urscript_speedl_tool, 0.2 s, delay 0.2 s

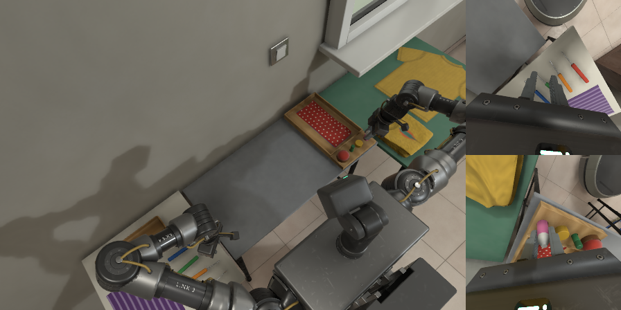R 428 1249 788, -29 96 6, -22 0 -98, 21. L -204 1150 304, 0 100 0, -29 0 -96, 26. Base. Camera 2083, -11 86 50, 99 12 0

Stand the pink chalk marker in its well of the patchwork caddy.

speedl(in_tool([-0.002, 0.003, 0.003, 0.00, 0.00, 0.00]), a=5) # right
rq_move(182) # right
speedl(in_tool([0.000, 0.000, 0.000, 0.00, 0.00, 0.00]), a=5) # left
rq_move(195) # left
set_base([0.000, 0.000, 0.00])
